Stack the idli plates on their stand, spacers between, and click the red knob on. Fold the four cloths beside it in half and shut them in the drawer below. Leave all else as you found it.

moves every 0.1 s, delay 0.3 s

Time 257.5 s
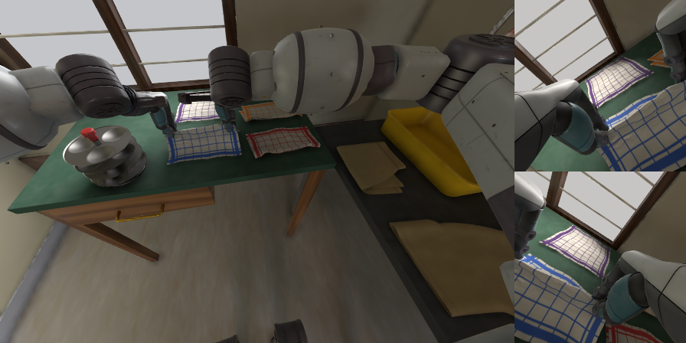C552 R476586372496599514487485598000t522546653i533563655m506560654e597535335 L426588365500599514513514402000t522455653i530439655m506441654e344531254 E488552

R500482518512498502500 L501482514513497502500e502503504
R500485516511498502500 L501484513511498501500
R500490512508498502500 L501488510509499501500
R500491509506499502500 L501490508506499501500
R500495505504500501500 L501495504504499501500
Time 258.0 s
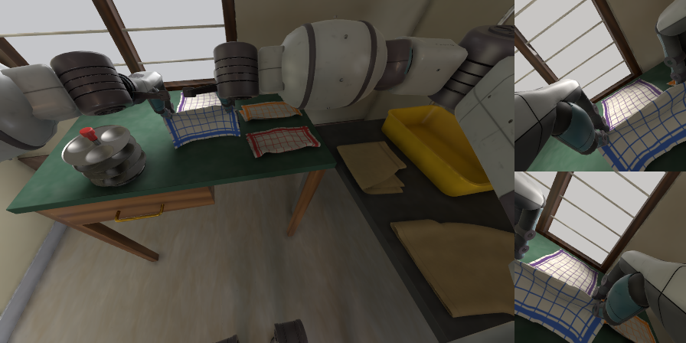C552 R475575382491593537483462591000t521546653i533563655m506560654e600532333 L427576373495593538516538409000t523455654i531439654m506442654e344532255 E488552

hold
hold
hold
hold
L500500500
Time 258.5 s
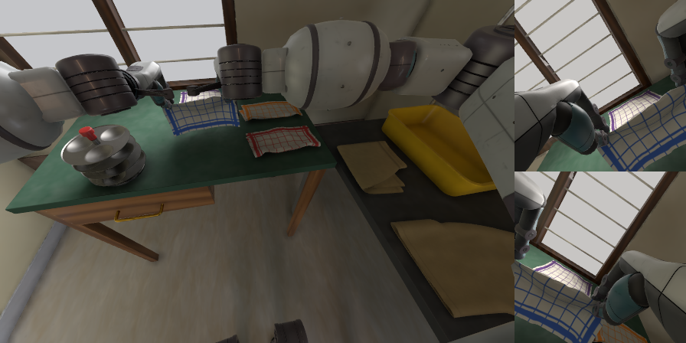C552 R475570387489589545483453587000t521546653i533563655m506560654e602532333 L427571376493588547517547413000t523455654i531439654m506442654e345533256 E488552

hold
hold
hold
hold
hold
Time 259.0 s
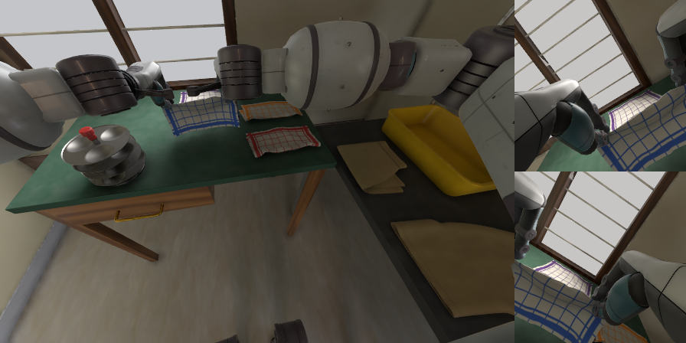C552 R475570387489588545483453587000t521546653i533563655m506560654e602532333 L427571376493588547517547413000t523455654i531439654m506442654e345533256 E488552

R501502499 L500502498
R501504496 L501505496
R502508492 L501508493501500500500
R502510490501500500500 L502510490
R502512488 L502513488501500500500
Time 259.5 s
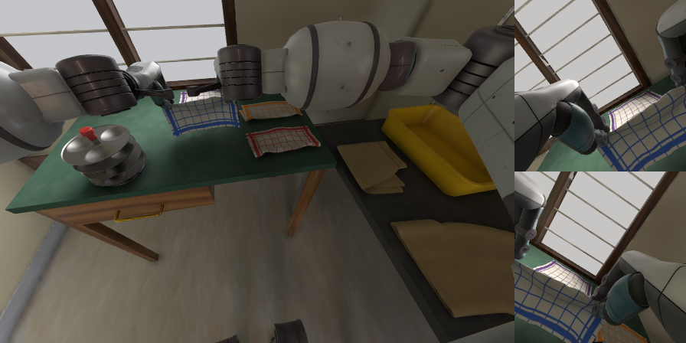C552 R476571386489588545483453587000t521546653i533563655m506560654e602532333 L427571376493588547517547413000t523455654i531439654m506442654e345533256 E488552

R502513487501500500500 L503513487e497504494
R503514486501500500500 L502514487501500500500e498505494
R503513486501500501500 L503513486501500500500e498507494
R503514487501500501500 L503514486501500500500e497506494
R503514487501500500500 L503514487
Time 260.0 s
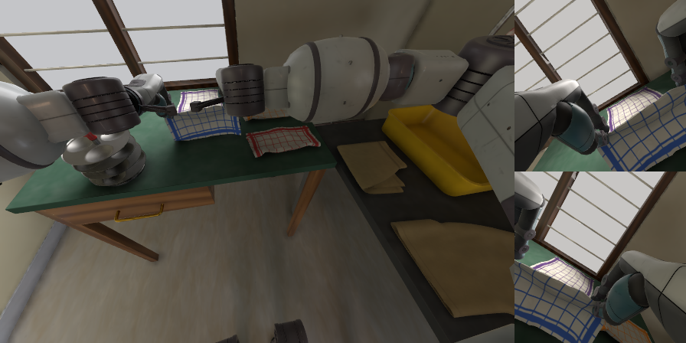C552 R477576381489588546483452586000t521546653i533563655m506560654e603535332 L428577371493587548517548414000t523455654i531439654m506442654e343536253 E488552

R503512487500500499500 L502513487
R503512486498500499500 L502513486498500500500
R503512486497500499500 L503512486497500500500
R503512485497500500500e501502499 L503512486497500499500
R503511486498500500500 L503511486497500499500
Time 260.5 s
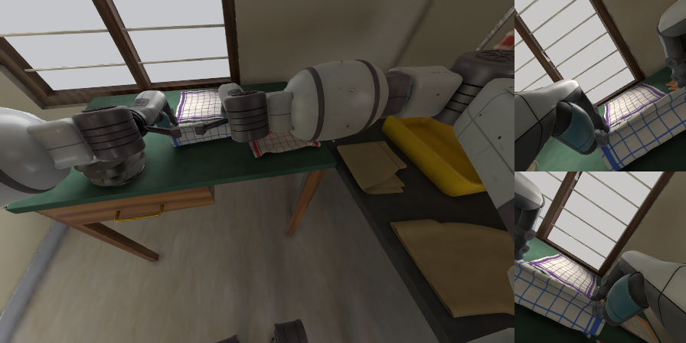C552 R478583374488587548483451585000t521546653i533563655m506560654e604540331 L429584363493587549517550415000t523455654i531439654m506442654e342540250 E488552

R503511486498500499500 L502511486
R503512486497500499500 L502512486498500500500
R503512486497500499500 L503513486497500500500
R503512487 L503512486497500500500
R503512487498500500500 L502512487498500499500e500501497
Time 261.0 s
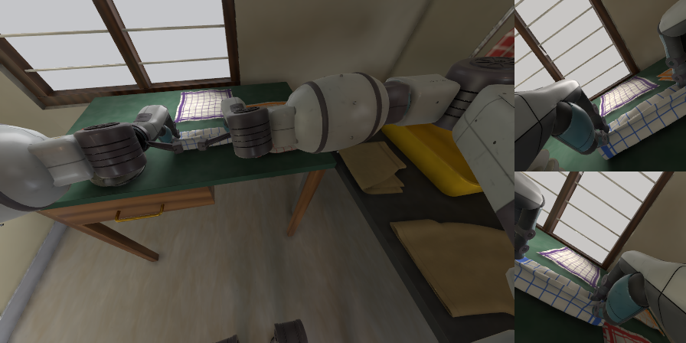C552 R480590366489589544482455587000t521546653i533563655m506560654e605542331 L431591356494589545517546413000t523455654i531439654m506442654e341542247 E488552

R502510488497500500500 L502511488498500499500
R502508490 L502508490498500500500
R501507492499500499500 L501506492
R501505495 L501505495499500500500
R500502497
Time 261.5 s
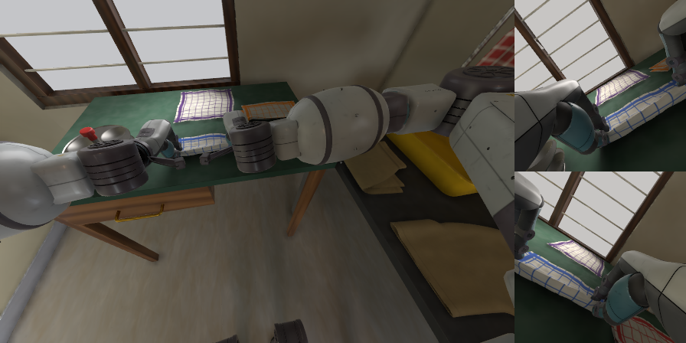C552 R481596359489591540482459589000t521546653i533563655m506560654e606546330 L432597348494591542518542411000t523455654i531439654m506442654e340544245 E488552

hold
L500500500
hold
hold
R501499500t501514495i497493497m500502498 L500499499t500486495i498506497m500497499
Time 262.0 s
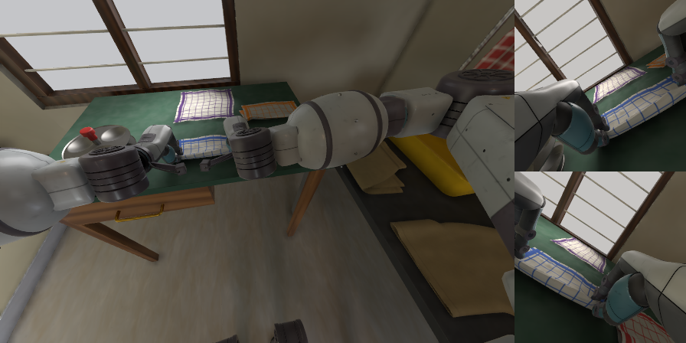C552 R482598356490591539482460590000t521546653i533563655m506560654e605547331 L433599346494591540518541410000t523455654i531439654m506442654e340545245 E488552

Rt500498499i499509500m499515501 Lt499501499i499487502m500485501
R501498499t500486500i498519500m500521501 L500498499t499513500i499479501m500476501
R500498499t501483500i498521499m500517500 L500498499t500516501i499479500m500480501
R500498499t500487501i499514500m500511500 L501498499i499487498
R500498498t500495500 L501499498t500504500i500496499
R501498497499500500500t500499500 L501498497
R501498495 L500498495499500500500
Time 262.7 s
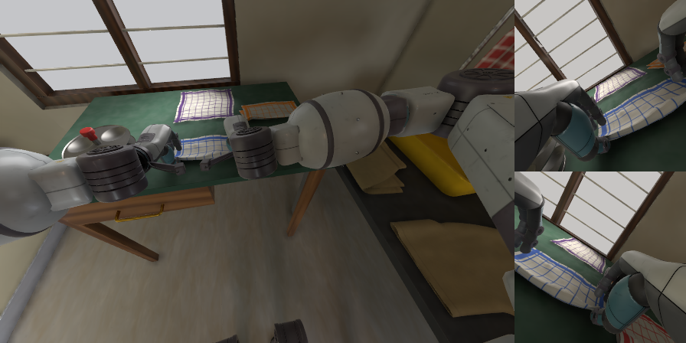C552 R482598356490591539482460590028t521534653i530582655m506581654e605547330 L433598346494591541518541410028t521466654i530418655m506418654e340544244 E488552

R502497492498500500500i500499500 L501496492497500499500
R502495489497500499500 L502495489496500499500
R502492489495500499500 L502491489496500499500
R501489492495500499500 L502489492495500499500
R501487496494500499500 L501487496494500499500e500486502
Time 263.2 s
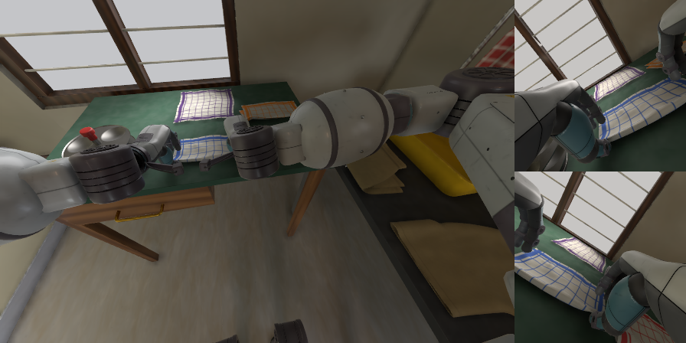C552 R483596353490592537482462591033t521531653i530584655m506584655e606546330 L433597343495592538518538409032t521468653i530416655m506416655e340544243 E488552

R500487499494500498500 L500487500494500499500e500485503
R500485503494500498500 L499485503494500499500
R499485505494500499500 L499484505494500499500
R499484508494500499500 L498484507494500499500
R499485509494500499500e500485500 L498484509494500499500
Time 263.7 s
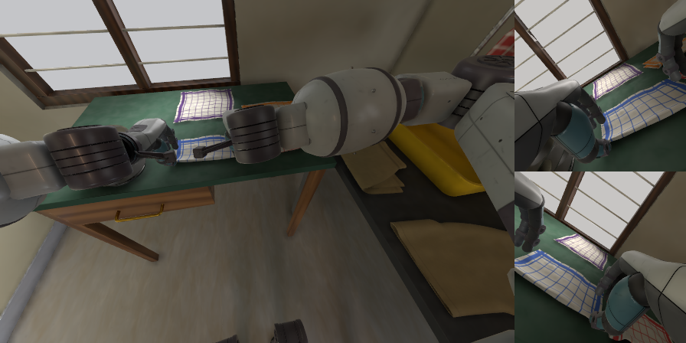C552 R483590350492596528481471594033t521531653i530584655m506584655e606541331 L434591339497596529519529406032t521468653i530416654m506416655e339538243 E488552

R498484511495500499500 L498485510495500499500
R498485510496500499500 L498485510496500499500
R499487509496500499500 L497487508496500499500
R499489507497500500500 L497488507497499500500
R499492505497500500500 L498492506498500500500
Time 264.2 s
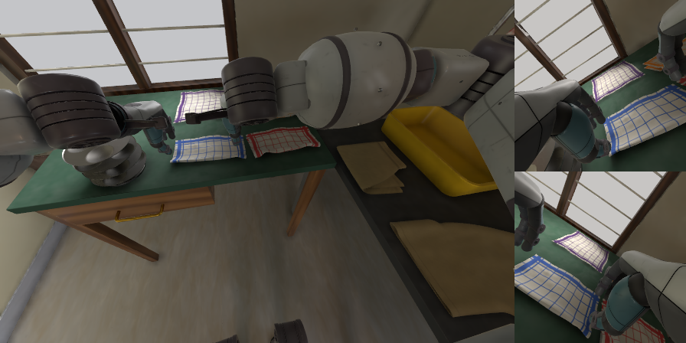C552 R482582354494598517480482596033t521531653i530584655m506584655e606535331 L433583343499598519519519404032t521468653i530416655m506416655e340533246 E488552

R500495504 L500495504498500500500
L500497502
hold
hold
hold
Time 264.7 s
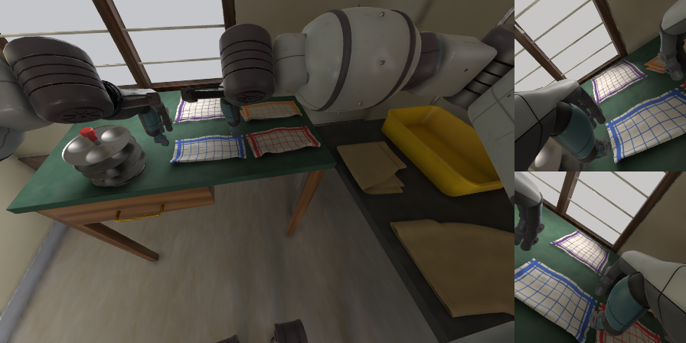C552 R482578357495599513480487597033t521531653i530584655m506584655e606531331 L432578346499599514519514403032t521468653i530416655m506416655e341530248 E488552

E493500
E473500
E442500
E408500
E379500
E359500
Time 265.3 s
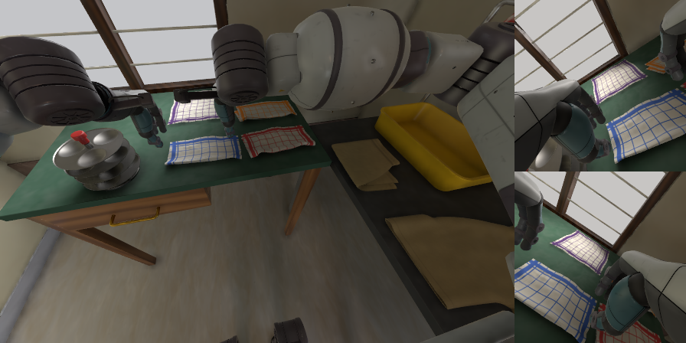C552 R475578355494599512475486596033t521531653i530584655m506584655e600531337 L426578342498599514525514404032t521468653i530416655m506416655e340530239 E485552

E351500
E355500
E371500
E397500
E432500
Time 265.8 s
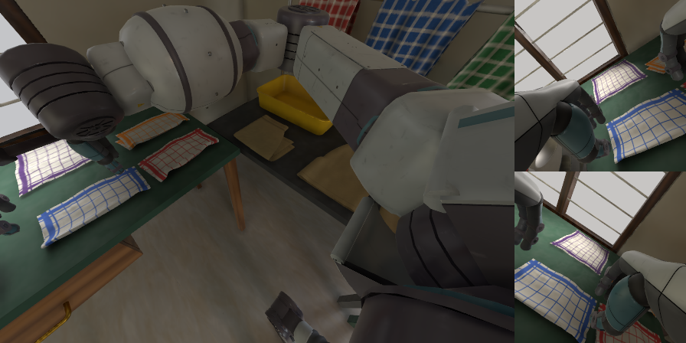C552 R402578313488599506421486559033t521531653i530584655m506584655e512531377 L372578272490599510579514441032t521468653i530416654m506416655e370530139 E447552

hold
hold
hold
hold
hold
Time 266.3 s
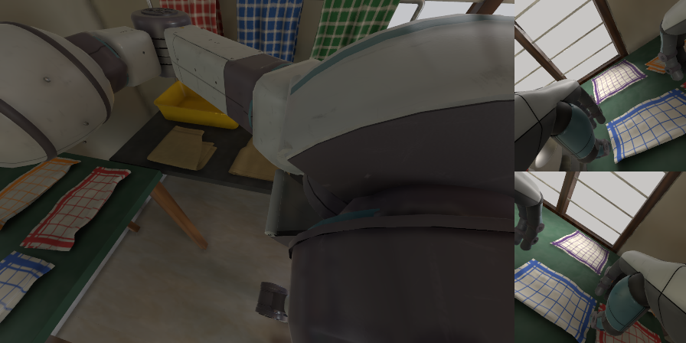C552 R376578263486599500403486519033t521531653i530584655m506584655e447531368 L367578213487599505597514481032t521468653i530416655m506416655e423530092 E421552

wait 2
E508499
E527498
E556496
E587494
E616492
E639491
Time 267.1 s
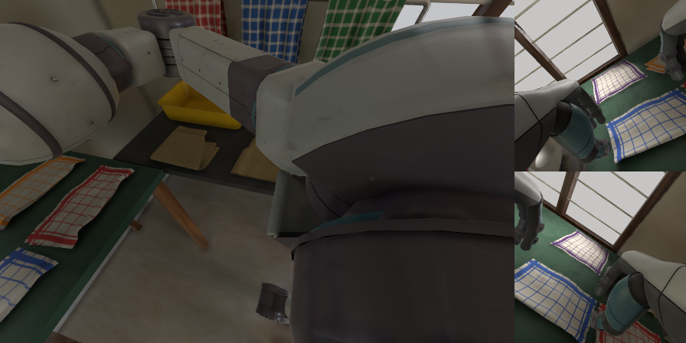C552 R378578269486599501404486524033t521531653i530584655m506584655e454532370 L366578220487599505596514476032t521468653i530416655m506416655e416530096 E424551

E654490
E660490
E657490
E645490
E625491
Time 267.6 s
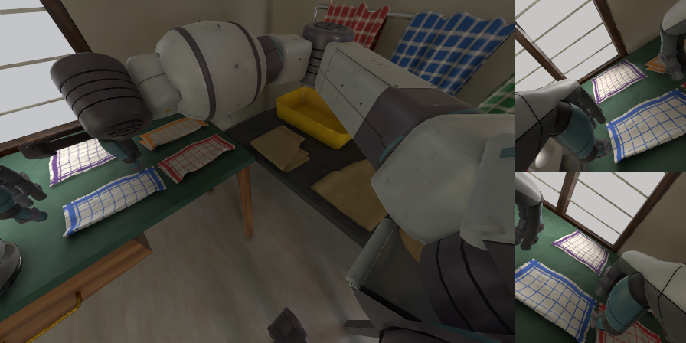C549 R428579335490599509439486578033t521531653i530584655m506584655e550532367 L388579304493599512561514422032t521468653i530416655m506416655e350531176 E462549

E598493
E565496
hold
hold
hold
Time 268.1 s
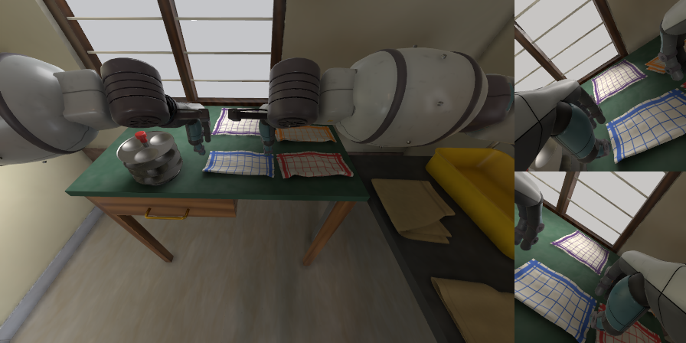C546 R513579356498599514504486599033t521531653i530584655m506584655e627533302 L462580357503599514496514401032t521468653i530416655m506416655e350531284 E502546

hold
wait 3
B498500500
B490500500
B479500500
B468500500
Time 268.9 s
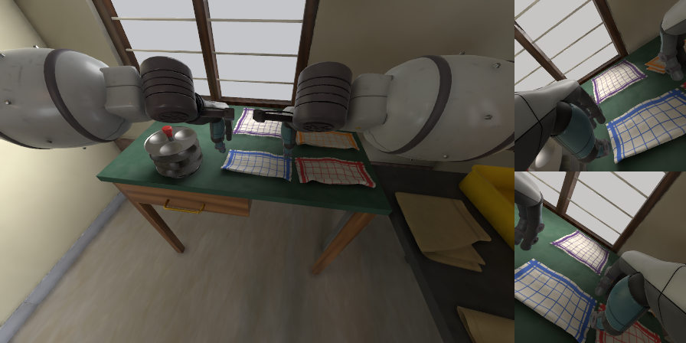C546 R523580354499599514512486598033t521531653i530584655m506584655e632533291 L472580360504599514488514402032t521468653i530416655m506416655e355532296 E507546

R499496496 B459500500
B450500501
B443500501
B438500500
B434500500
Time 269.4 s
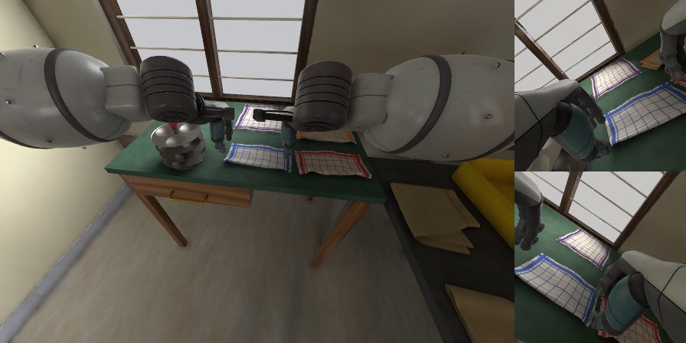C546 R523580354499599514512487598033t521531653i530584655m506584655e632533291 L472580360504599513488514402032t521468653i530416655m506416655e355531296 E507546

B432500501
B432500501
B435500500
B438500500
B443500501
